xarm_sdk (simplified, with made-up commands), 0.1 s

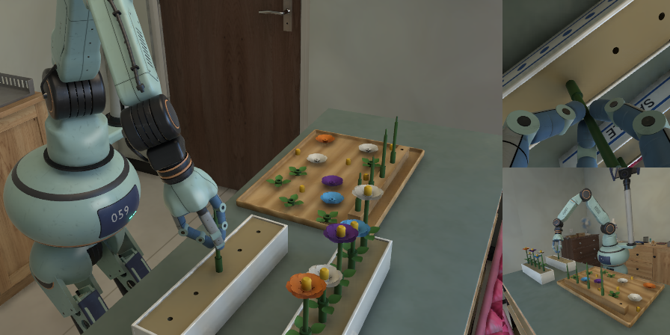R 457 -179 136, 27 21 -94, 87 37 33, 7, tips 0 -10 146, 11 6 147, -10 7 147. Base. Camera 911 -841 699, -43 77 -46, 88 48 -3
arm.set_servo_cartesian([456.9, -179.2, 135.8, 160.4, -4.5, 115.0])
arm.set_gripper_position(41)
arm.move_thumb(0.0, -9.8, 146.4)
arm.move_index(10.5, 6.1, 147.1)
arm.move_middle(-10.3, 6.9, 147.1)
base.move(0.0, 0.0, 0.0)

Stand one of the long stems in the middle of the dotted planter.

arm.set_servo_cartesian([457.0, -179.2, 156.2, 160.4, -4.5, 115.0])
arm.set_gripper_position(103)
arm.move_thumb(0.0, -16.9, 146.4)
arm.move_index(15.5, 9.2, 147.0)
arm.move_middle(-15.3, 9.8, 147.0)
base.move(-0.1, 0.1, 0.0)
